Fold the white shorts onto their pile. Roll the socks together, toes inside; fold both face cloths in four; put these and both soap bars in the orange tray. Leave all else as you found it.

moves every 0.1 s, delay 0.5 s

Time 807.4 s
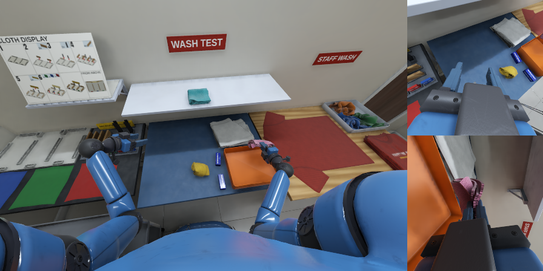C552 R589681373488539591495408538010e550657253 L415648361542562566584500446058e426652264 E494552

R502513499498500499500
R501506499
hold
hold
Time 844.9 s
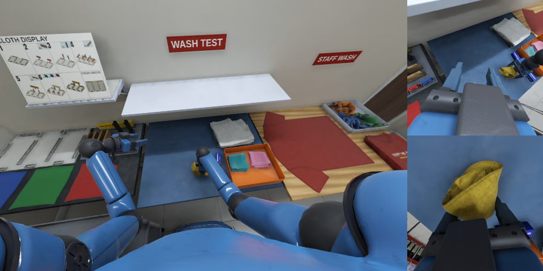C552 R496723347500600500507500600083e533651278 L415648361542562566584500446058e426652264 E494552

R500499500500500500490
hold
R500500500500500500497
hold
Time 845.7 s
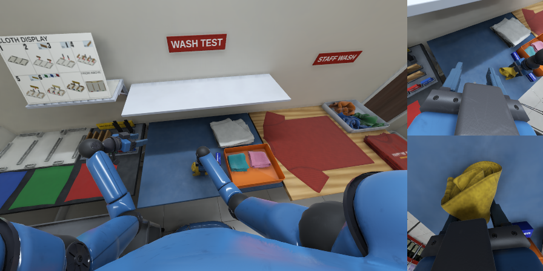C552 R496723347500600500507500600061e533651278 L415648361542562566584500446058e426652264 E494552

hold
R500500499500500500490
R500500499500500500490
R500500500500500500503
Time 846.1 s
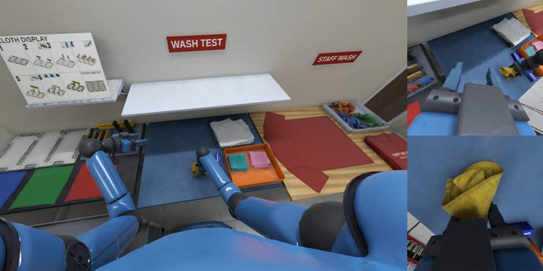C552 R496723347500600500507500600048e533651278 L415648361542562566584500446058e426652264 E494552

hold
hold
hold
hold
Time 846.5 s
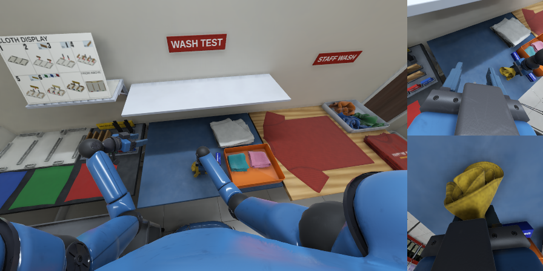C552 R496723347500600500507500600038e533651278 L415648361542562566584500446058e426652264 E494552

hold
hold
R500500500500500500490
R500500500500500500490
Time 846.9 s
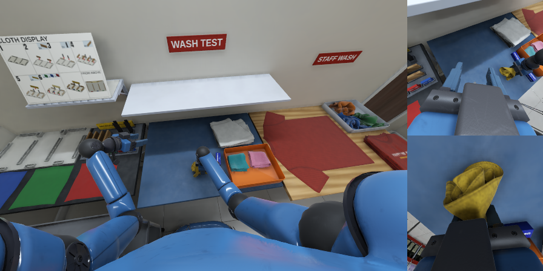C552 R496723347500600500507500600042e533651278 L415648361542562566584500446058e426652264 E494552

R500500500500500500490
R500500499500500500490
hold
R501500500
R501500500500500500494
R500500500
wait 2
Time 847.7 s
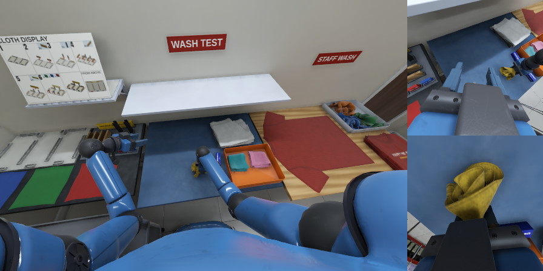C552 R496723347500600500507500600032e533651278 L415648361542562566584500446058e426652264 E494552

hold
R500497500
R500494500
R500491500
R500487500501500500500
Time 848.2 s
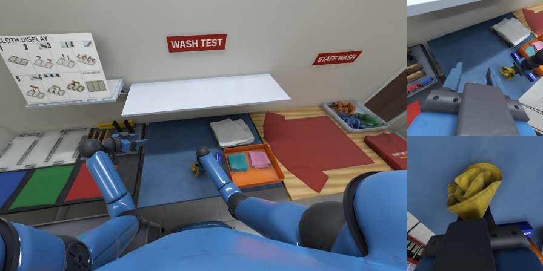C552 R496723347500600500507500600026e533651278 L415648361542562566584500446058e426652264 E494552

R500485499
R500485499500499500500
R500488500
hold
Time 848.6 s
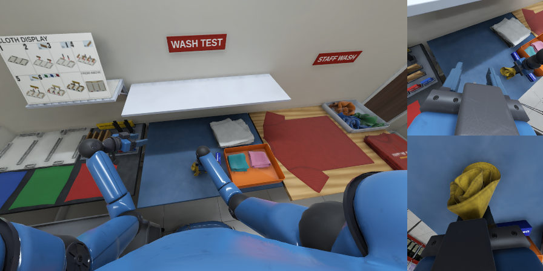C552 R496721347500600500507500600025e533651278 L415648361542562566584500446058e426652264 E494552

R500499500
hold
hold
hold
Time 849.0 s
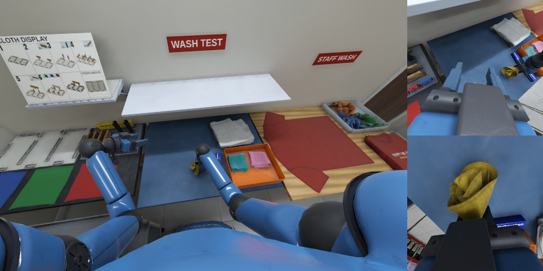C552 R496715347500600500506500600025e534651277 L415648361542562566584500446058e426652264 E494552

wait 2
R501493500501500500493
R503485499502499500500
R506479497503499500493
R510476496503499500500
R516475496503498500500
